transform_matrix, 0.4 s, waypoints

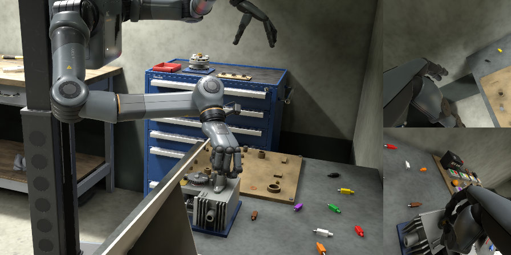R 536 -480 85, -4 -12 -99, 45 -89 9, 4, tips 15 31 108, 25 59 108, 6 45 64, -14 43 58. L 608 -11 362, 0 0 -100, -100 0 0, 96, tips 17 13 122, 29 -106 123, 6 -107 125, -18 -107 121. Base. Camera 523 -1417 522, -7 95 -32, 99 9 4
right matrix: 0.892 0.451 -0.036 0.536 0.444 -0.888 -0.122 -0.480 -0.087 0.093 -0.992 0.085; gripper: 0.004; thumb: 0.015 0.031 0.108; index: 0.025 0.059 0.108; middle: 0.006 0.045 0.064; ring: -0.014 0.043 0.058
left matrix: 0.000 -1.000 -0.003 0.608 -1.000 0.000 0.000 -0.011 0.000 0.003 -1.000 0.362; gripper: 0.096; thumb: 0.017 0.013 0.122; index: 0.029 -0.106 0.123; middle: 0.006 -0.107 0.125; ring: -0.018 -0.107 0.121
base: 0.000 0.000 0.000

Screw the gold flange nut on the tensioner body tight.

right matrix: 0.270 0.962 0.051 0.538 0.963 -0.269 -0.028 -0.479 -0.013 0.056 -0.998 0.085; gripper: 0.005; index: 0.025 0.060 0.108; middle: 0.006 0.044 0.069; ring: -0.014 0.042 0.062
left matrix: 0.000 -1.000 -0.001 0.606 -1.000 0.000 0.000 -0.012 0.000 0.001 -1.000 0.363
